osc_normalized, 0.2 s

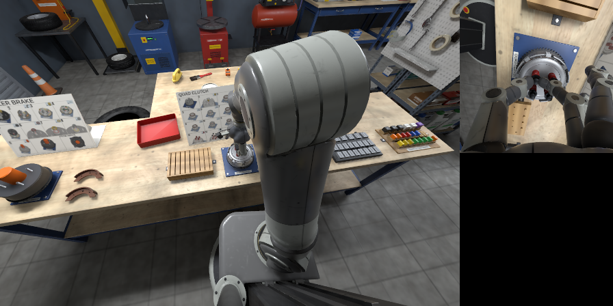R 468 93 129, 0 0 -100, 96 27 -1, 8, tips 0 -17 176, 30 98 175, 0 14 178, -30 103 173. Camera 12 153 746, 58 -2 -82, -4 -100 0

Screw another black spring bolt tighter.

[0.000, -0.003, -0.006, 0.001, 0.001, -0.653, 1.00, 0.000, 0.000, 0.000, 0.000, -0.014, 0.004, 0.000, 0.000, 0.000, 0.000, 0.000, 0.000]
